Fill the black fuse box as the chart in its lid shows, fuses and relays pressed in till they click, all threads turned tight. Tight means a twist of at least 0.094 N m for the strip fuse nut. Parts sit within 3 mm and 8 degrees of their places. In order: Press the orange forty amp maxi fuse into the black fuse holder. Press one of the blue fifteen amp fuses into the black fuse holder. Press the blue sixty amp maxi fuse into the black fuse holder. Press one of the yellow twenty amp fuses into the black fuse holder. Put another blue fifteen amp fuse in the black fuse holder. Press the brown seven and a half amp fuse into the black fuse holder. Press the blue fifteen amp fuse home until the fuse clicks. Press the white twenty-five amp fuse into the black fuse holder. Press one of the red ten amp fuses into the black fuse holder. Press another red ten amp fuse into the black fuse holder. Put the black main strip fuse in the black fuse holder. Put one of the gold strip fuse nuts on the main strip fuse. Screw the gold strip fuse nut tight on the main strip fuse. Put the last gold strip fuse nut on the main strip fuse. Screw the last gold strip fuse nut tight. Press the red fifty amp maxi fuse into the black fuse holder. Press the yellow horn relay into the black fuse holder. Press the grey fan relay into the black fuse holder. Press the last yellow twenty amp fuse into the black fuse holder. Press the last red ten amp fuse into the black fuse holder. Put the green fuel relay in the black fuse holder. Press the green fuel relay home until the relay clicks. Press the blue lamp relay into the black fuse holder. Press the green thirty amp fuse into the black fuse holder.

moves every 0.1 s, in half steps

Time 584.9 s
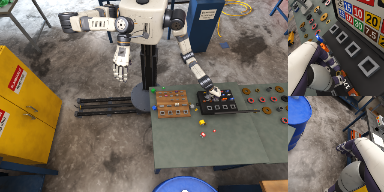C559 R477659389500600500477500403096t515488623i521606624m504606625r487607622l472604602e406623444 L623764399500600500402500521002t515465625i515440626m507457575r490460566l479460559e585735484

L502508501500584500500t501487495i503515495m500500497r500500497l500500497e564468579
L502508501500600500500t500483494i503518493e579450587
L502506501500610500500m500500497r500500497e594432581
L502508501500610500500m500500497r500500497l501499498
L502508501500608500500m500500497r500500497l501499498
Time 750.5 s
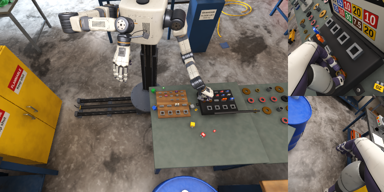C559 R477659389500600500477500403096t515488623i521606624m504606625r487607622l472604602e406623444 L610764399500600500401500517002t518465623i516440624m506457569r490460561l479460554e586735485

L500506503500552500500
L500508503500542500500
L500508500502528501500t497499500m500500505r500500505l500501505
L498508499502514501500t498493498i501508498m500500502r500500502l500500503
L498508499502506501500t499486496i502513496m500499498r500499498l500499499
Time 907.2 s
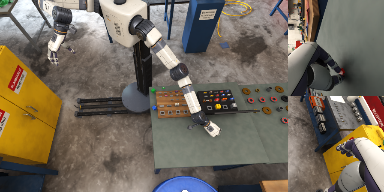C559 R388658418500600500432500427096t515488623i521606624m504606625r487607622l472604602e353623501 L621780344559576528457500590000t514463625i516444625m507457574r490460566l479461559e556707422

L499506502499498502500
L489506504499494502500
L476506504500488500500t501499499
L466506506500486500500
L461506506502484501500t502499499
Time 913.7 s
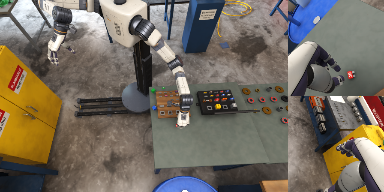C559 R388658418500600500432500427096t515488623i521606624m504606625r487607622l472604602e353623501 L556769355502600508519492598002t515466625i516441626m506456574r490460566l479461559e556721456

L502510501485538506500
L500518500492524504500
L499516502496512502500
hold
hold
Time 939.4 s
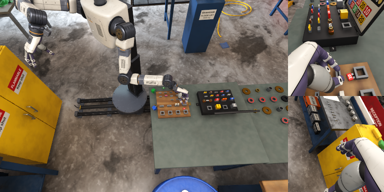C559 R357658416500600500431500427096t515488623i521606624m504606625r487607622l472604602e323623500 L571769398512582444402500479002t515466625i516440626m506456575r490460566l478461560e461737440

L505516475
L505526465500498500500
L506530468
L502528478
L501522493
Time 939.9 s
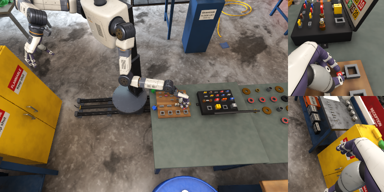C559 R357658416500600500431500427096t515488623i521606624m504606625r487607622l472604602e323623500 L573776391512582444402500479002t515466625i516440626m506456575r490460566l478461560e463736435

L499512502
hold
hold
Lt500494500i501507500
L501502498
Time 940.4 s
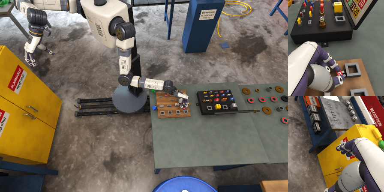C559 R357658416500600500431500427096t515488623i521606624m504606625r487607622l472604602e323623500 L573776391513582444402500479000t516464625i516442627m506456575r490460566l478461560e463736436

Li500502499
L500502500t499499499i500503499
Lt499494498i501509498m500500499r500500499l500500499
Lt500489496i502515496m500500497r500500497l501500497
L500500500
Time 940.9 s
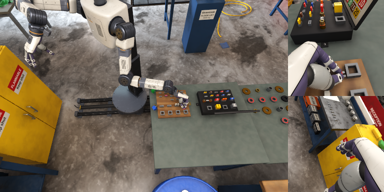C559 R357658416500600500431500427096t515488623i521606624m504606625r487607622l472604602e323623500 L573776391513582444402500479000t516461625i516447626m506456573r490460564l479461558e463736436

L500492500t501487496i503514495m500500497r500500497l501499497
L500482500t500488496i502512496m500500497r500500497l501499497
L501470498t500492498i501506498m500500497
L501464498t500491497m500500497r500500497l500500498
L500474500m500500497l500500498
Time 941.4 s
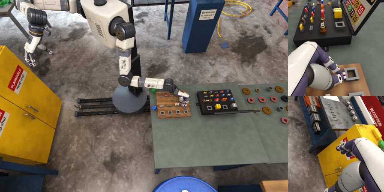C559 R357658416500600500431500427096t515488623i521606624m504606625r487607622l472604602e323623500 L573770391513582444402500479000t515463625i517450625m506456568r490460560l479460554e463735435

Lm500500497r500499498
hold
hold
L501496498510500501500r499499499l500499500
L503490500522500502500
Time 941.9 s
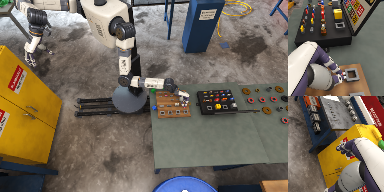C559 R357658416500600500431500427096t515488623i521606624m504606625r487607622l472604602e323623500 L573769391512585448402501479000t515463625i517450625m507456566r490459558l479459553e463735433

L504484498534500503500
L505480497546500504500
L508478496553502505500t501490497i501506498r500499500
L507480498556502505500t501488496i501507497m500499499r500499499l500500499
L507480498556500505500t501490497i501506498m500499498
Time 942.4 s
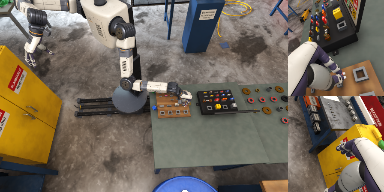C559 R357658416500600500431500427096t515488623i521606624m504606625r487607622l472604602e323623500 L574765392507599490402505481000t515463625i517450625m507455565r490458558l478459552e468730422

L507482498556500505500t501491497i501505498m500500499
L507488498556502505500
L505494497556502505500i500505498l501500501
L504502495555500506500m500500501r500500501
L504510493555500506500
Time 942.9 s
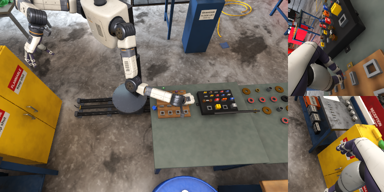C559 R357658416500600500431500427096t515488623i521606624m504606625r487607622l472604602e323623500 L575763393501592540401508485000t515464625i517451625m507456565r490458558l479459553e478726415

L504516493555502506500t501488497i501506498
L502522494555502506500t501487496i501507497m500500499r500500499l500499499
L501526496555500506500t501485495i501508496m500500498r500499498
L501528496547500506500t502484495i502510496
L499530494535502505500t502482494i502511495l500500499
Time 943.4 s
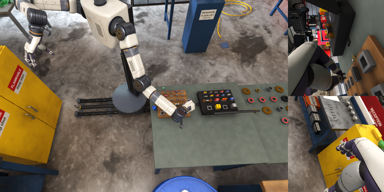C559 R357658416500600500431500427096t515488623i521606624m504606625r487607622l472604602e323623500 L576768393497563577401508490000t515465625i517452625m507455563r490457557l478458552e494719411

L500530497522500505500
L498520499509500502500i502511495
L500508500503500500500
Lt502484495i502511496m500499499
Lt501489496i500507497
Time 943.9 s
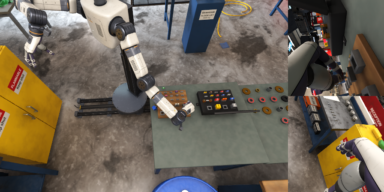C559 R357658416500600500431500427096t515488623i521606624m504606625r487607622l472604602e323623500 L576771393497557582401508490000t514462625i518448626m507455563r490457556l478458551e500715409

L498502499t501491497i500506497m500500501
L498510499498500499500r500501501l501500501
L500514500498500496500m500501502
L500510500
L500504500
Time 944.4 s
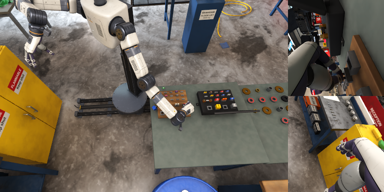C559 R357658416500600500431500427096t515488623i521606624m504606625r487607622l472604602e323623500 L575773393498558581401510490000t514464625i517451625m507456565r490458557l479458552e501715410

hold
hold
hold
hold
L500502500
hold
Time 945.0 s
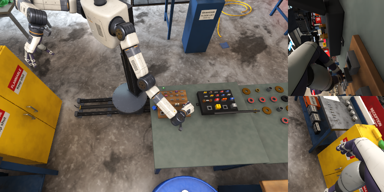C559 R357658416500600500431500427096t515488623i521606624m504606625r487607622l472604602e323623500 L575773393498558581401510490000t513464625i517451625m507456565r490458557l479458552e501715410

L500502500
hold
hold
L500504500
L500506500t502490497m500500501r500500501l500501501
L500506500t502494498i500501499m500500503r500500502l500501502
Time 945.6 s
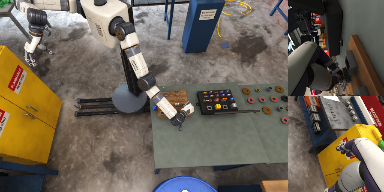C559 R357658416500600500431500427096t515488623i521606624m504606625r487607622l472604602e323623500 L575774393498558581401509490000t514464625i517451625m507456565r490458558l479459552e502715409

Lt502499499i499494500m500500506r500500504l500501504
Lt501503500i498489501m500501508r500501503l501503504
Lt501504500i499489500m500500506r500503504l501502504
Li499492500m500500504r500502504
hold
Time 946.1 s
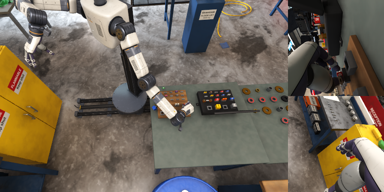C559 R357658416500600500431500427096t515488623i521606624m504606625r487607622l472604602e323623500 L575774393498558581401510490004t515467625i516440625m507456574r490460563l479462558e502714409

Li500499500r500500502l500500501
L500496500r500500502l500500501
L500482500
L500468500496504505500l500499501
L500472503487514515500
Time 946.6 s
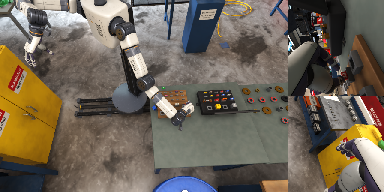C559 R357658416500600500431500427096t515488623i521606624m504606625r487607622l472604602e323623500 L576771393498559581401508491005t515468625i516439625m507456575r490460566l479461559e499717410

L501482506478522526500t500501500i500499500
L499488507472530534500e437528513
L501488508469536537500t500501500
L502488510468540536500
L502488510467542533500
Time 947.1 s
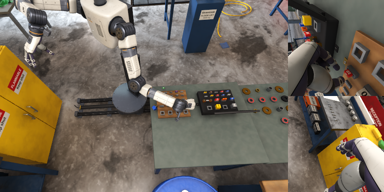C559 R357658416500600500431500427096t515488623i521606624m504606625r487607622l472604602e323623500 L576768394498577563404480521006t515469625i516438625m507456575r490460566l479461560e484723413

L502490510469544528500
L502490510468546526500
L501490508467548524500
L501492508468550523500
L502494507468550520500
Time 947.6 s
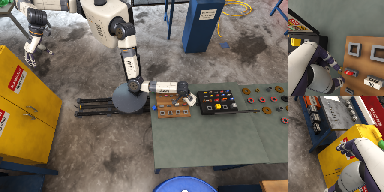C559 R357658416500600500431500427096t515488623i521606624m504606625r487607622l472604602e323623500 L576766396500593538429473565006t515469625i516438625m507456575r490460566l479461560e483725416

L502492507467550517500
L501492508467552514500
L502494510467552512500
L502494510468552507500
L502494507468550504500
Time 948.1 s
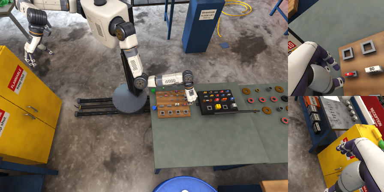C559 R357658416500600500431500427096t515488623i521606624m504606625r487607622l472604602e323623500 L576764397500600509470492595006t515469625i516438625m507456575r490460566l479461560e493728423

L501502506475540502500
L500510503483528502500
L499512502492514501500
hold
hold
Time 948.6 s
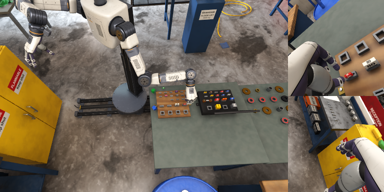C559 R357658416500600500431500427096t515488623i521606624m504606625r487607622l472604602e323623500 L576765397500600495492505600006t515469625i516438625m507456575r490460566l479461560e498728428

hold
hold
L504498498
L510492498499500494500e505504509
L519486495499500492500e511510527
L525482492499500489500e520514545
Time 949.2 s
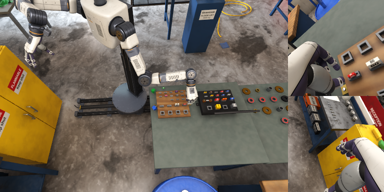C559 R357659416500600500431500427096t515488623i521606624m504606625r487607622l472604602e323623500 L578764397503600495492506600006t515469625i516438625m507456575r490460566l479461560e500729430

L529476487500500487500e524514562
L523478485500502487500e530514577
L514482483498502490500e535510589
L503492484495504496500e537504596
L492502491e539498600
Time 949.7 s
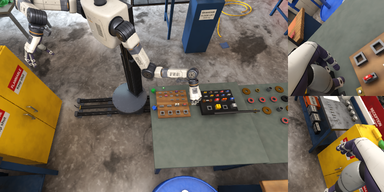C559 R357658416500600500431500427096t515488623i521606624m504606625r487607622l472604602e323623500 L584759393513599494495507600006t515469625i516438625m507456575r490460566l479461560e508732451

L483512502498502506500e536490598
L477520509498500512500e534484593
L476524516500498513500e530480582
L478524520501496514500e525480567
L483518520501496511500e519482549
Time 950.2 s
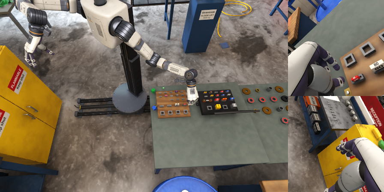C559 R357658416500600500431500427096t515488623i521606624m504606625r487607622l472604602e323623500 L578764395504600494493506600006t515469625i516438625m507456575r490460566l479461560e516728474

L490512512501498508500e511488530
L495506506
hold
hold
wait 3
L500498500
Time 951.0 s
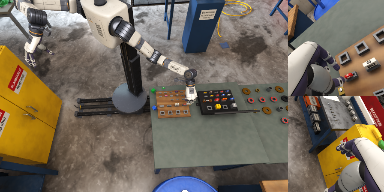C559 R357658416500600500431500427096t515488623i521606624m504606625r487607622l472604602e323623500 L576765397500600495492505600006t515469625i516438625m507456575r490460566l479461560e517726478

hold
hold
L494518501
L487536500501502498500
L489540501
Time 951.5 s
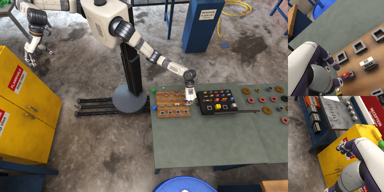C559 R357658416500600500431500427096t515488623i521606624m504606625r487607622l472604602e323623500 L575769397500600495493505600006t515469625i516438625m507456575r490460566l479461560e516727478

L496532499
L498520499
hold
hold
Lt500494500i500504500
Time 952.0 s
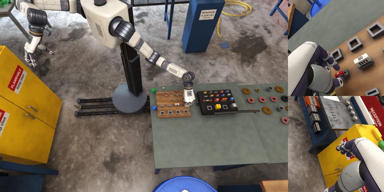C559 R357658416500600500431500427096t515488623i521606624m504606625r487607622l472604602e323623500 L574773397501600495493505600006t515468625i516438625m507456575r490460566l479461560e515728477

hold
Lt500494500i500505500
Lt500494500i500505500
Lt500495500i501505500
Lt500498500
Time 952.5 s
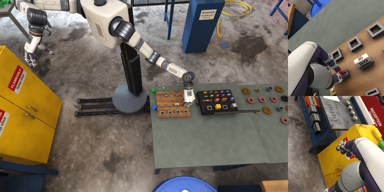C559 R357658416500600500431500427096t515488623i521606624m504606625r487607622l472604602e323623500 L574773397501600495493505600000t515461625i516444626m507456575r490460566l479461560e515728477

Lt500494498i501505498m500500499r500499499
Lt501489496i501510496m500500497r500500497l500500498
L500500500t502485494i502513495l501500497
L500492500m500500497r500500497
L500482500t501486495i502513495m500500497r500500497l501499497
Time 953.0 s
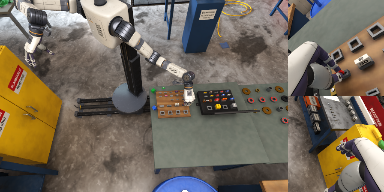C559 R357658416500600500431500427096t515488623i521606624m504606625r487607622l472604602e323623500 L574772397501600495493505600000t515460624i516444626m507456571r490460563l479461557e515728478

L500474500i502514495m500500497r500500497
L500472500m500500497r500500497l500500498
L500482500m500500497r500500497l500500498
hold
Lt502486495m500500497r500499497l500499498
hold
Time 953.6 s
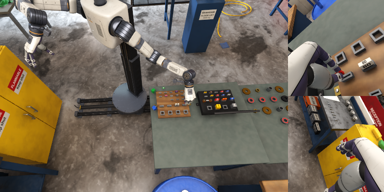C559 R357658416500600500431500427096t515488623i521606624m504606625r487607622l472604602e323623500 L574768397501600495493505600000t515460624i516445626m507456566r491460558l479459553e516727479

L503498500m500500497l500499498
L515494504r499499499
L531488510
L551482517499502502500
L569478521i502513495m500499499r500498499
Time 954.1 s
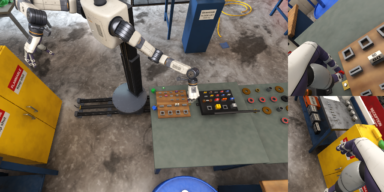C559 R357658416500600500431500427096t515488623i521606624m504606625r487607622l472604602e323623500 L582765400500600495494505600000t515460625i516445626m507456564r490459556l478459551e521724478

L579474524
L582472524498500499500
L582470524
L582470524498502499500
L580472525
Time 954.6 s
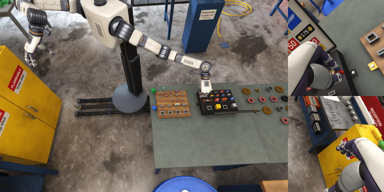C559 R357658416500600500431500427096t515488623i521606624m504606625r487607622l472604602e323623500 L604757406500600493495507600000t515460625i516445626m507455563r490457556l478459551e534713474

L579476524498500499500
L566500518497500500500
L547528513
L525542508
L507538504
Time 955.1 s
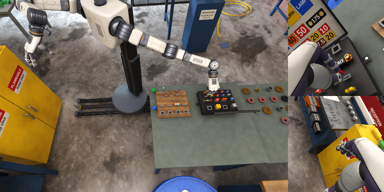C559 R357658416500600500431500427096t515488623i521606624m504606625r487607622l472604602e323623500 L617761410500600492495508600000t515460625i516445626m507455563r490457556l478459551e544701465

L499524502
hold
hold
hold
L500508500496502499500
